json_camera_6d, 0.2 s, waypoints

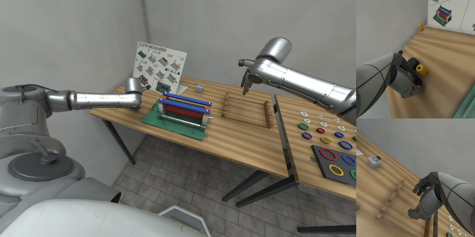R 340 -155 632, 0 68 73, 35 -69 64, 50, tips 13 18 134, 25 84 135, 6 84 135, -11 84 131. L -280 -69 780, 0 67 74, 76 48 -44, 10, tips 15 -32 134, 17 -68 135, 7 -47 74, -11 -44 66. Base. Camera 542, 0 -68 -73
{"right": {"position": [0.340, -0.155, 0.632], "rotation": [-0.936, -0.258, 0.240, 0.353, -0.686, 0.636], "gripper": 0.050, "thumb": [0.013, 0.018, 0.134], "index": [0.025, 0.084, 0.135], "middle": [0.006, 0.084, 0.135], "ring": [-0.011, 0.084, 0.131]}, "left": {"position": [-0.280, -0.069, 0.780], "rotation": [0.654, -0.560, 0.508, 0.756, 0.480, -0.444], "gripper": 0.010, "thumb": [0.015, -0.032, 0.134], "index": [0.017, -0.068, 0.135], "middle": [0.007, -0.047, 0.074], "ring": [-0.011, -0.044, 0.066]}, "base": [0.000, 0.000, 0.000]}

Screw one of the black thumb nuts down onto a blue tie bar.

{"right": {"position": [0.340, -0.155, 0.632], "rotation": [-0.936, -0.258, 0.240, 0.353, -0.686, 0.636], "gripper": 0.050, "thumb": [0.013, 0.017, 0.134], "index": [0.025, 0.083, 0.135], "middle": [0.006, 0.084, 0.135], "ring": [-0.011, 0.084, 0.131]}, "left": {"position": [-0.280, -0.072, 0.778], "rotation": [0.654, -0.560, 0.508, 0.756, 0.480, -0.445], "gripper": 0.000, "thumb": [0.017, -0.048, 0.129], "index": [0.019, -0.052, 0.130], "middle": [0.007, -0.047, 0.071], "ring": [-0.011, -0.044, 0.063]}, "base": [0.000, 0.000, 0.000]}
